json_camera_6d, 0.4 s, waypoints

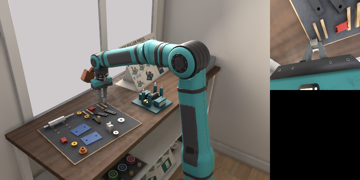R -183 44 1388, -1 88 47, -80 28 -53, 21. Camera 740, 2 -88 -47
{"arm": {"position": [-0.183, 0.044, 1.388], "rotation": [0.598, 0.386, -0.703, -0.801, 0.276, -0.531], "gripper": 0.021}}

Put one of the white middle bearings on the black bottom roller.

{"arm": {"position": [-0.181, 0.038, 1.385], "rotation": [0.603, 0.382, -0.700, -0.798, 0.278, -0.535], "gripper": 0.000}}
